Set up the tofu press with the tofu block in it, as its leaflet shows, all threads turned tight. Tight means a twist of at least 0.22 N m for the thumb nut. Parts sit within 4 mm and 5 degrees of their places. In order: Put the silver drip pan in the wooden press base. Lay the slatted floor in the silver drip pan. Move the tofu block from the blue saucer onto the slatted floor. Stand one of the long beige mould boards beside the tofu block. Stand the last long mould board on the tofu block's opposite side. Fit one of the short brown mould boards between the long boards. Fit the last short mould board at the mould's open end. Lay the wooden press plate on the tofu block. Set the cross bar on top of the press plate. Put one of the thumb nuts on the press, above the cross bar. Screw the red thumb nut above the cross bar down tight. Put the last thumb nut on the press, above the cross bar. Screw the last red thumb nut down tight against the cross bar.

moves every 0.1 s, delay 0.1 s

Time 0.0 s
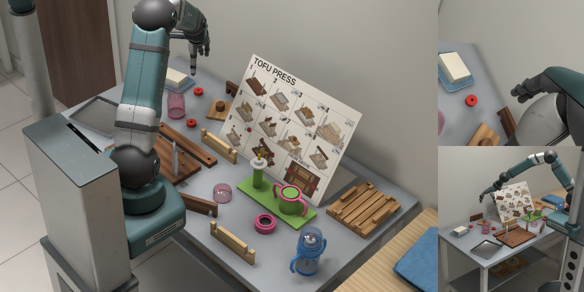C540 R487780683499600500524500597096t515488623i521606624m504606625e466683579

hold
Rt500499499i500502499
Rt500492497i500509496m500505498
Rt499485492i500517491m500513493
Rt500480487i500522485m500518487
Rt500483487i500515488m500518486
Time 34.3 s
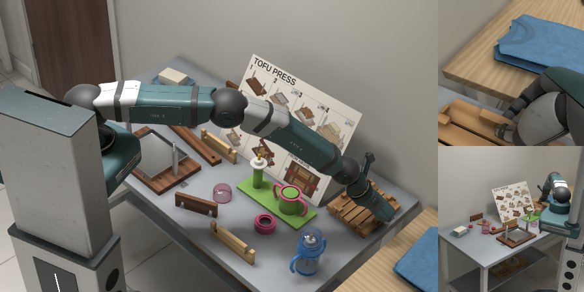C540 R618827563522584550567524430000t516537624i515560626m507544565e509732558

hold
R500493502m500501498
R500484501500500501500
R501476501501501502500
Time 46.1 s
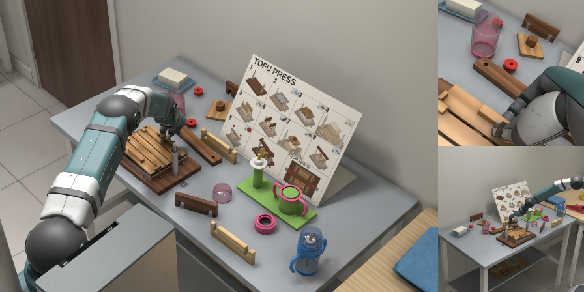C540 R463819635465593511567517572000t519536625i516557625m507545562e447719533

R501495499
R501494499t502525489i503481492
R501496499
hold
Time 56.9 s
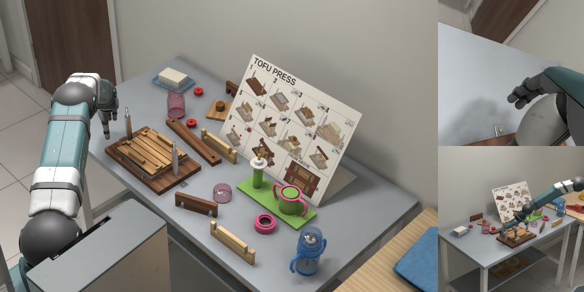C540 R419814645499600500501500600076t515501624i521592626m504593626e422715542

B545499474
R500501501500500500500 B551499470
B556498466
B561498463
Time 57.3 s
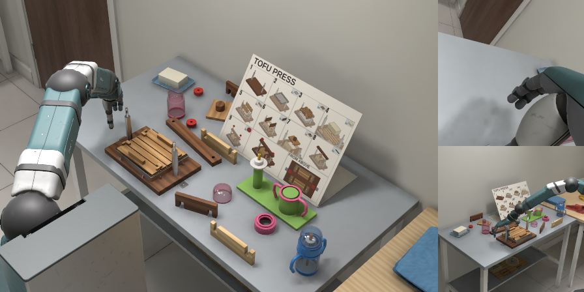C540 R422814662499600500511500599076t515501624i521592626m504593626e415715558

B565498461
B567498460
B570497457
R501500499 B572497456
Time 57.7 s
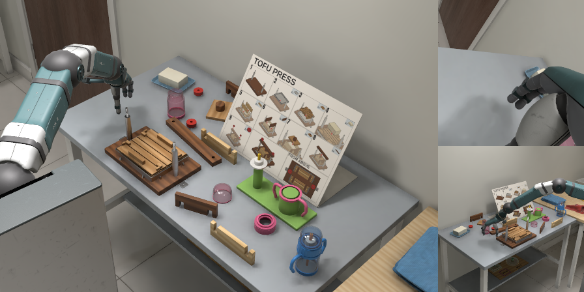C540 R427814680499600500522500598076t515501624i521592626m504593626e408715580

B572497457
R500500500 B572497458
B571497458
B569497459
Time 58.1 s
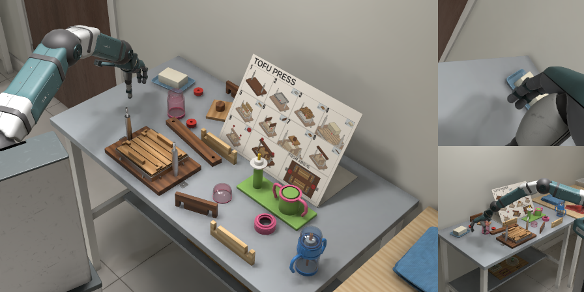C540 R436814700500600500535500594076t515501624i521592626m504593626e404715604

B566497461
B563497463
B558498466
B554498469
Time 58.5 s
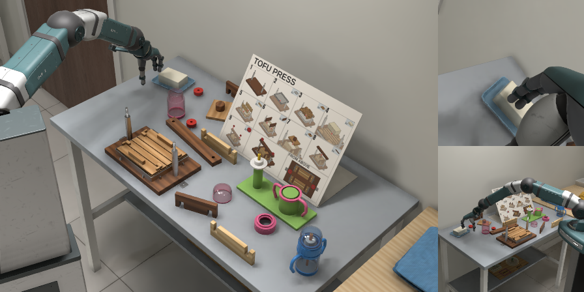C540 R446814719500600500546500589076t515501624i521592626m504593626e403715626

B549498471
B543498474
R500500500 B536499480
B529499485
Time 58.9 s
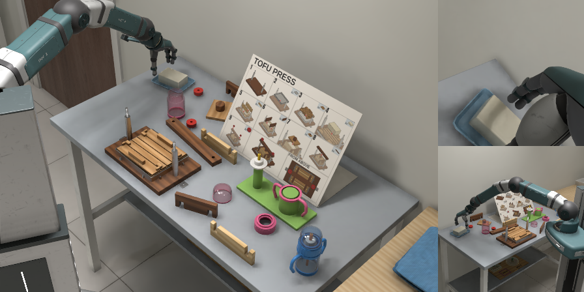C540 R455814731500600500553500585076t515501624i521592626m504593626e403715641

R498499500 B522499488
R499499500 B514499491
B507499496
hold
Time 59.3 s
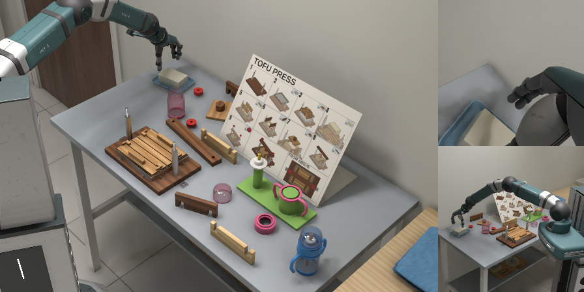C540 R457814737499600500556500583076t515501624i521592626m504593626e403715647

hold
hold
hold
hold
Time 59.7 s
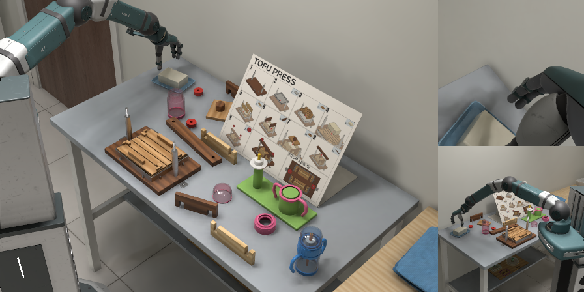C540 R458814736499600500556500583076t515501624i521592626m504593626e404715647

hold
hold
hold
R505511496 B500500500
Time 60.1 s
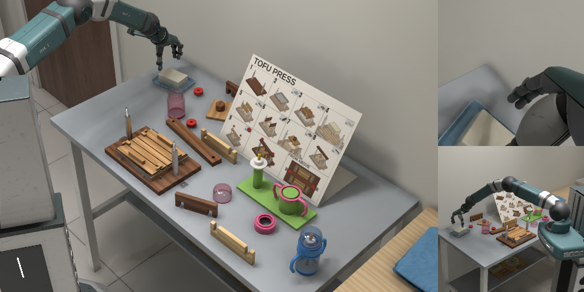C540 R458814736499600500556500583076t515501624i521592626m504593626e404715647

R509522493500501499500
R509527493
R506525495t500505500i500497500m500495500
R503521497
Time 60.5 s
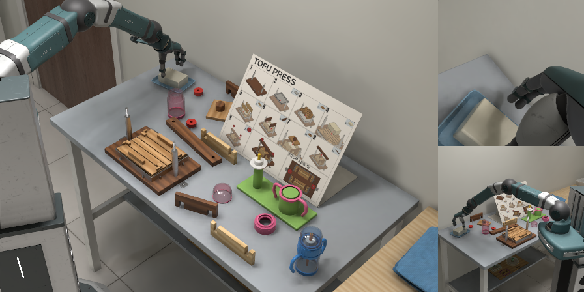C540 R461823734500600500557500582076t515501624i521592626m504592626e406723647

R502516499500500500500t500505500i500497500m500495500
R501509499t500505500i500497500m500495500
Rt500505500i500497500m500495500
Rt500505500i500497500m500495500
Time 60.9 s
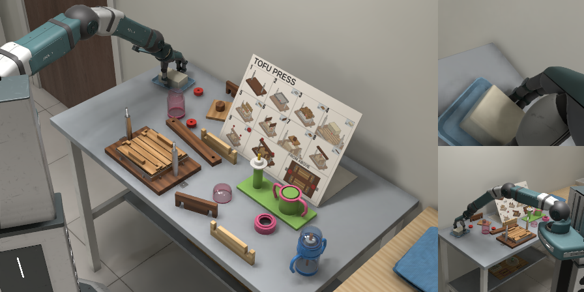C540 R462829733500600500557500582064t515507624i521588626m505586626e406726647

Rt500504500i500497500m500495500
Rt500504500i500496500m500495500
Rt500499500m500499500
Ri500496500
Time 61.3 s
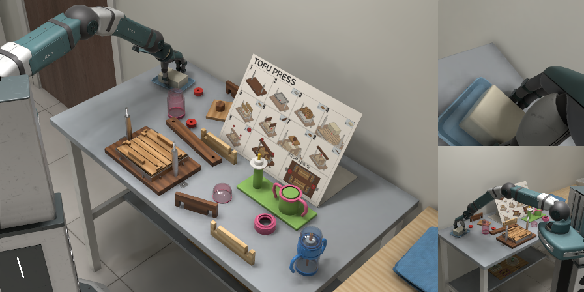C540 R462828733500600500557500582057t515510624i521582626m505582626e406726647

Ri500496500
Ri500496500
Rt500502500i500499499m500499499
Rt500506500i500497499m500497499
R499498500t500509499i500496499
R498487498t500508500
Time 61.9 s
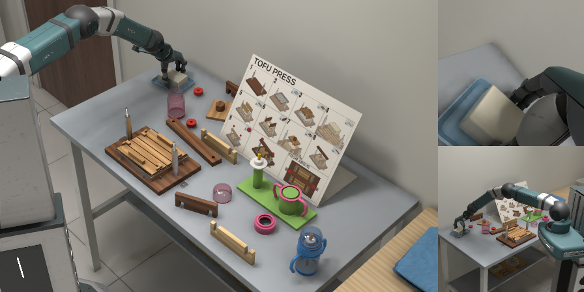C540 R461828733500600500557500582054t515512624i521580625m505581625e406726647

R496474494t500508500i500495500m500496500
R488469483i500494500
R479470472m500495500
R474472464t500508499
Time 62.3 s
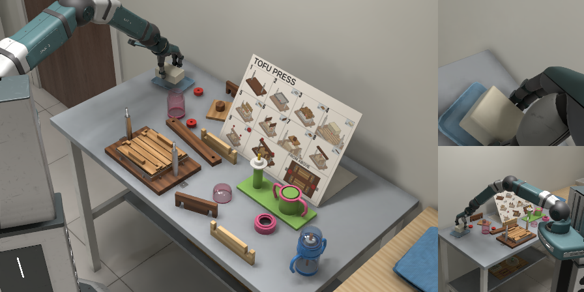C540 R455815724501600500557499582051t515513625i521578625m505579626e404708644

R472474462
R472476461
R472476461
R472476461
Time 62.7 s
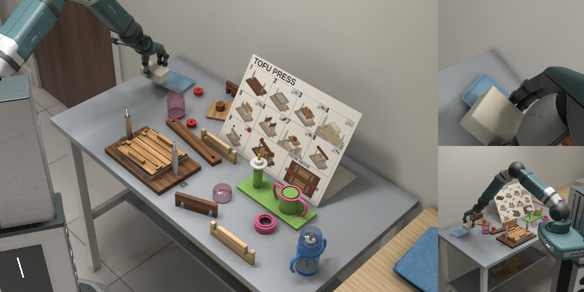C540 R445806710501600501557499582049t515514624i521578625m505578626e398688636

R471476461t500508499i500494499m500495499
R472476461
R472476461
R473476461
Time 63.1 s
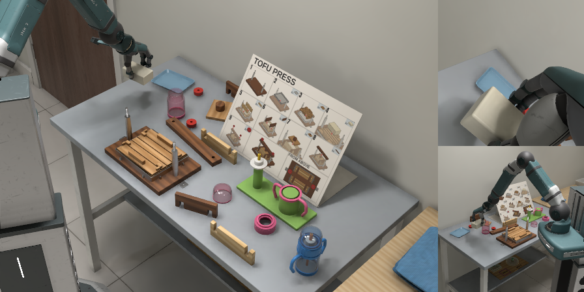C540 R433796693501600501557499582047t515515624i521576625m505577625e390672624

R474477463499499500500
R479481470
R485487479
R492493489499500501500
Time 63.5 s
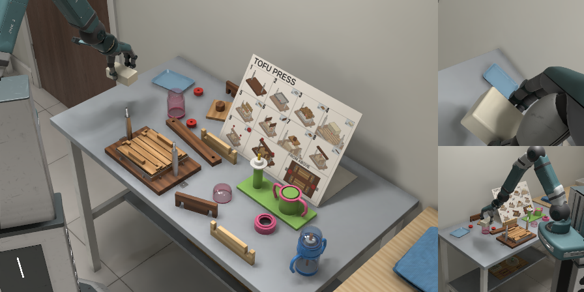C540 R424788679501600500556499583046t515515624i521576625m505576625e383662614

hold
hold
hold
B499500499
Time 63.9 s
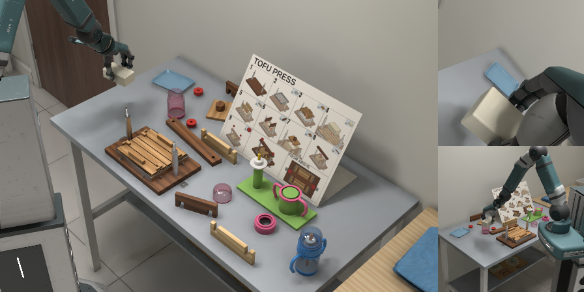C540 R423788678501600500556500583046t515515624i521576625m505576625e382661613

B491500493
B477500483
B462501469
B451502458
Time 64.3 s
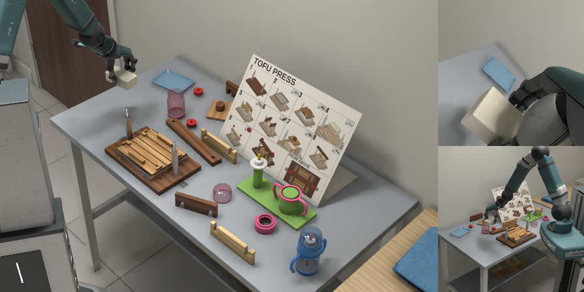C540 R430788667501600499560500580046t515516624i521576625m505576625e386662603

R501499498 B446503455
B446503457
B451502462
B462502471
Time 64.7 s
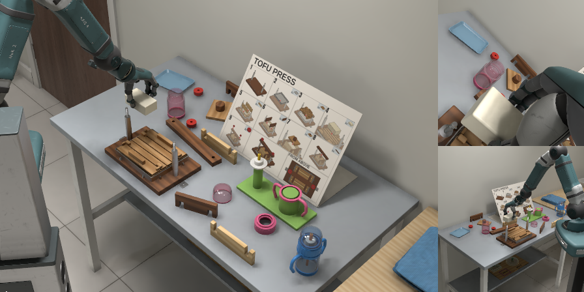C540 R449788632501600499570500571046t515516624i521576625m505576625e396662578

Rt501507500 B476501481
R499500503
hold
hold
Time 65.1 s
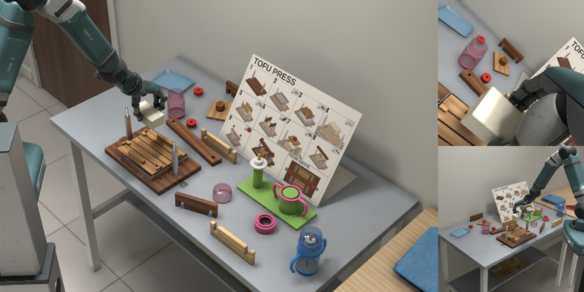C540 R451788627501600499572500570046t516516625i521576625m505576625e398662571

hold
hold
hold
hold
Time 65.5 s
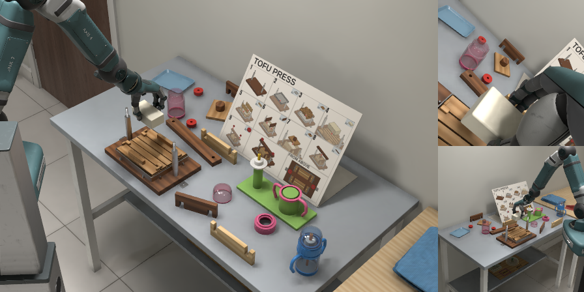C540 R451788627501600499572500570045t516516625i521576625m505576625e398662571

hold
R501512498
R502525498499500500500
R502533498
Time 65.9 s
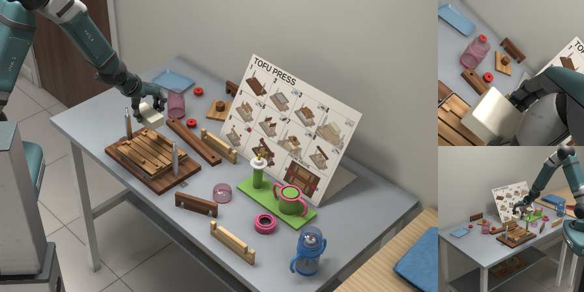C540 R452793626500600499572501570045t516516625i521576625m505576625e401664573

R501534499
R500533499
R499530500
R500523500
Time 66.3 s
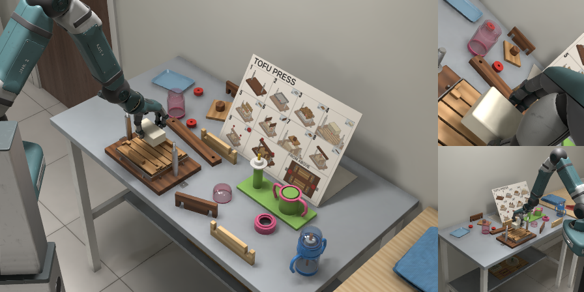C540 R452809626500600498572501570045t516516625i521576625m505576625e409673581

R500516500
R500507499
R499502499
hold
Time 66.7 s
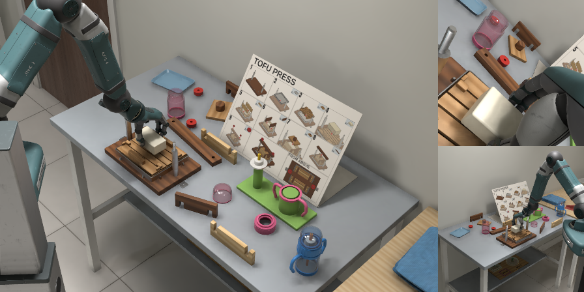C540 R452812626500600498572501570045t516516625i521576625m505576625e412676583

hold
R500504501
R500509501500499499500
R500510501
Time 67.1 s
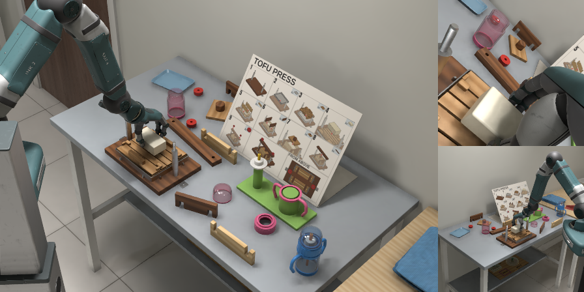C540 R452814626501600499571500570045t516516625i521576625m505576625e413678584

R500508500500500500500
R500507500
R500507500
R500504500
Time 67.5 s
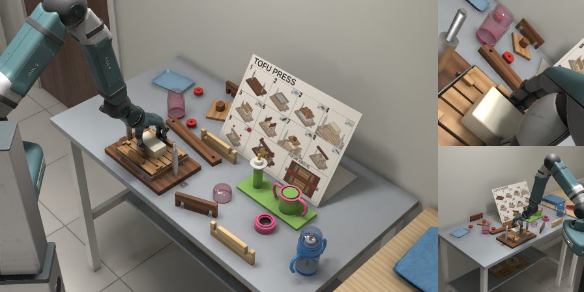C540 R452818626501600499571500570045t516516625i521576625m505576625e415681586

hold
hold
Rt500505499i500497500
Rt500502500i500499500m500499500
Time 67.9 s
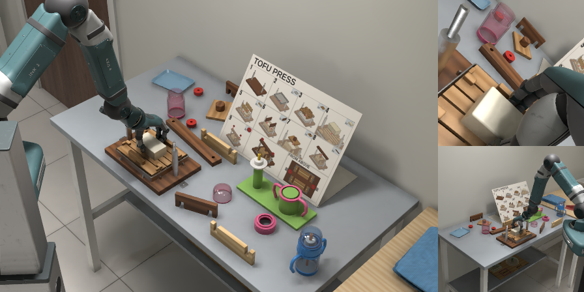C540 R452818626501600499571500570045t516516625i521576625m505576625e415681586

Rt500499500i500501500m500501500
Rt500497500i500503500m500503500
Rt500495500i500505500m500505500
Rt500488500i500512500m500513500
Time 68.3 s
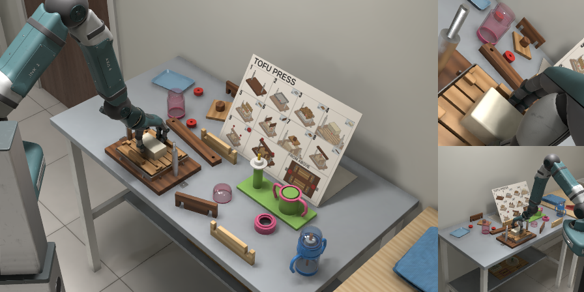C540 R452818626501600499571500570054t515511625i521580625m505580625e415681586

Rt500491500m500511500
Ri500507500m500507500
Rt500499500
R501493500
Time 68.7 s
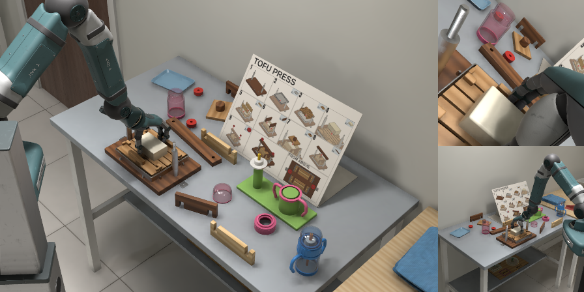C540 R452818626501600499571500570071t515504625i521589625m505589626e415681586

R501482500
R507477501t500511500i500487500m500488500
R519478504499501499500t500510500
R532486508499501499500t500510500i500488500m500488500
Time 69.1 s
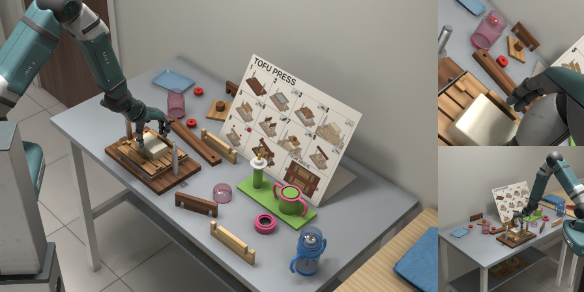C540 R456810627502600498572500570054t515511625i521580625m505581626e412676582

R541497510499502499500t500509500i500489500m500488500
R546504510499502499500t500509500i500495500m500494500
R547506510498501498500t500509500i500495500m500494500
R547505510498501498500t500501499i500497499m500497499
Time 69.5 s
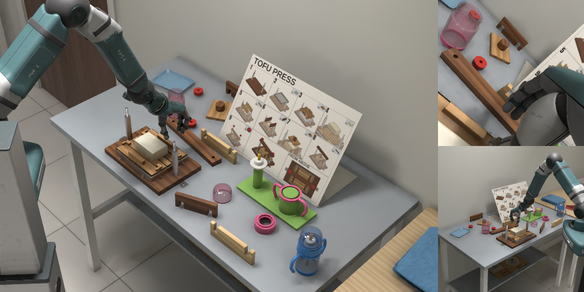C540 R475810632503600496573501568035t515521625i521571625m505571626e419682583

R547505510499501498500t500505499i500493499m500495499
R547506510499501498500t500502499i500499500m500499499
R545506510499500498500t500507499i500499500m500499500
R539504508499500498500t500501500i500502500m500501500
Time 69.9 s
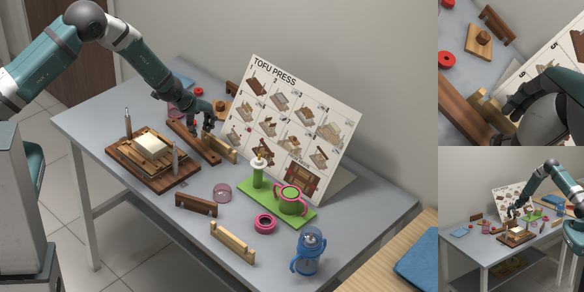C540 R495812636505600493574501567027t516525624i521567625m505568625e427692584

R530503506499500498500t500501500i500499500m500499500
R518502503t499497501i500502501m500501501
Rt500502500i500499500m500499500
Rt500499500i500501500m500501500
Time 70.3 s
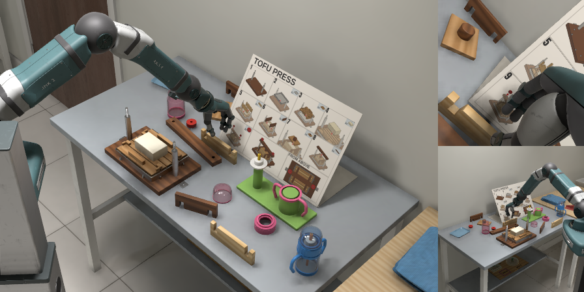C540 R503813638506599492574501567028t515525624i521568625m505568625e430698585

R500499500
Rt500499500
R500503500
R500509500
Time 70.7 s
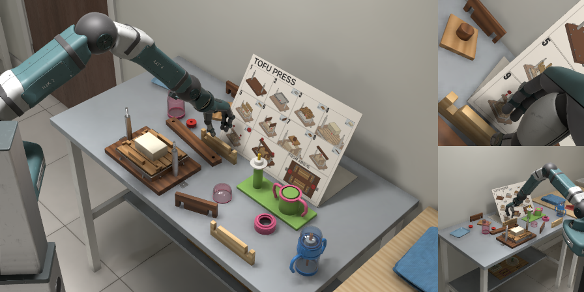C540 R503814638507599492574500567028t515525624i521568625m505569625e430698585

R500514500
R500517500
R500516500t500504500i500496500m500495500
R499514500
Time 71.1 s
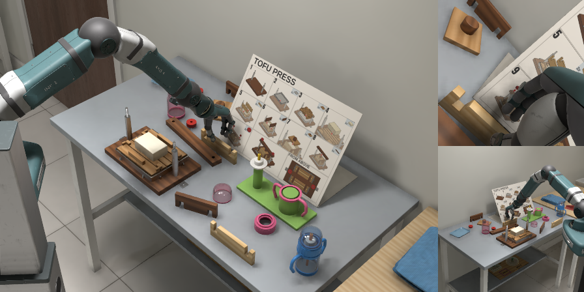C540 R503820638507599492574500567027t515526624i521568625m505568625e432703586

R500509500t500504500i500496500
R500504500t500503500i500496500m499495500
Rt500503500i500496500m499495500
Rt500503500i500496500m500495500
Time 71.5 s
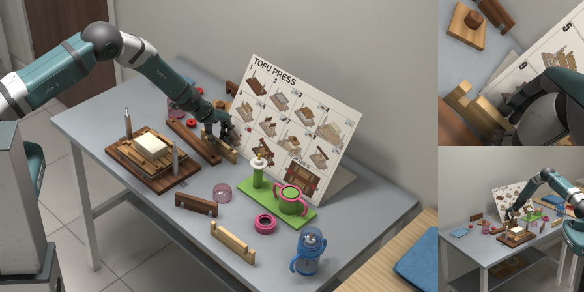C540 R503823638507599492574500567016t516530624i521562625m504561625e433705586

R500500500t500503500i500496500m500495500
Rt499503500i500496500m500495500
Rt499503500i500495500m500495500
Rt500499500i500495500m500501500
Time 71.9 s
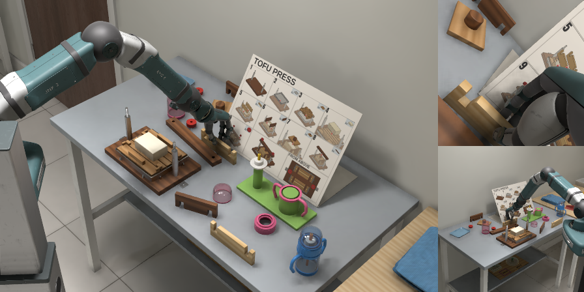C540 R503823638507599492574500567010t515532624i521558625m504557626e433705586

Ri500495500m500501499
R500493499t500505499i500498499m500497499
R500480499t501513497i499496498m500494499
R502466497t501518495i499493497m501493498
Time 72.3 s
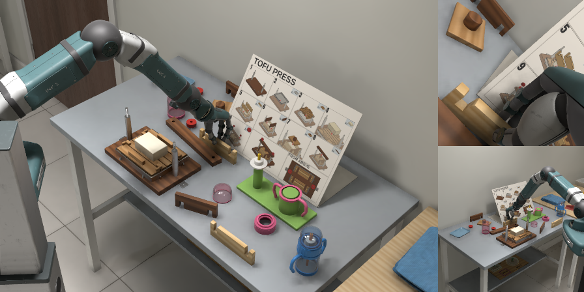C540 R504819638507599492574500567008t515533624i521556625m504556626e432702586

R505457493500501500500i499491496
R507459490500502500500t501516495i499489496m501493497
R507468489500502500500
R505479492500502500500
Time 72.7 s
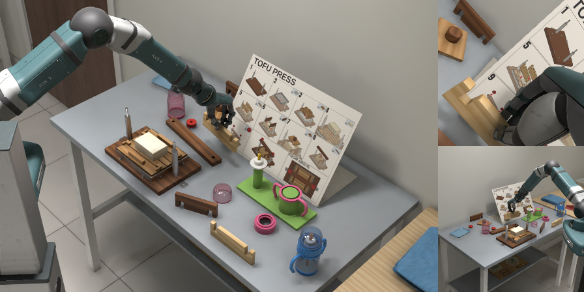C540 R506803634507599492575500566007t516534624i520556625m505555626e428691581

Ri500490496
R501498499
hold
hold
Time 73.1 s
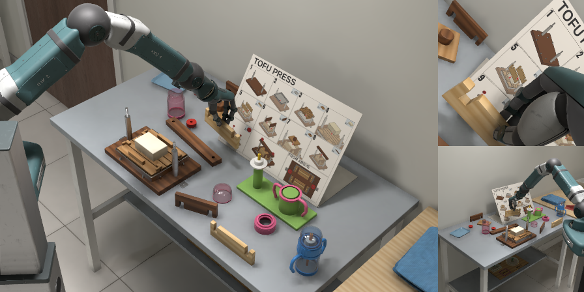C540 R507800633507599492576500565007t516534624i521555625m505555626e428690580

B504500504
B517500515
B533501527
R498501504 B544501531
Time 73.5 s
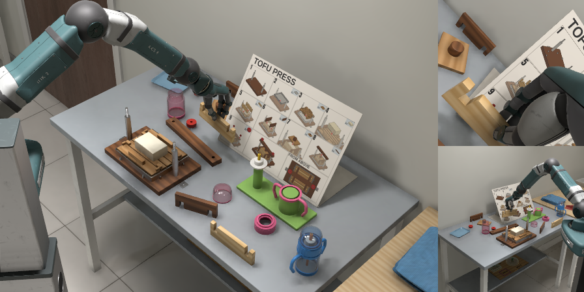C540 R496800654507599493571500571007t516534624i521555625m505555626e423690591

B547500532
B541500528
B529499520
R501499499m500492496 B513499506
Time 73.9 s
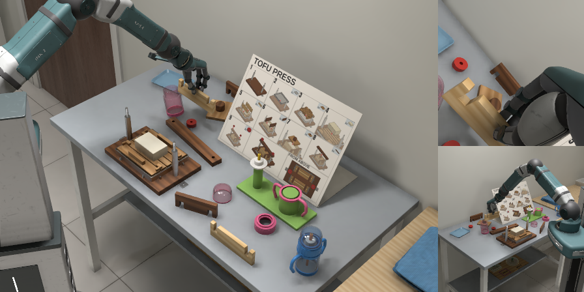C540 R483801680508599493564500577007t516534624i521555625m505555626e414690613

hold
hold
hold
hold
